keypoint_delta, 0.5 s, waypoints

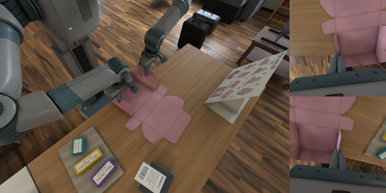R -126 625 368, -12 99 8, -61 -1 -79, 2. L 22 626 560, -10 99 9, -61 1 -79, 2. Base. Camera 740, 2 85 53, 100 -2 0

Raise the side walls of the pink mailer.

R499503504498499497504500504 L498503501501499501495500494 B500500500
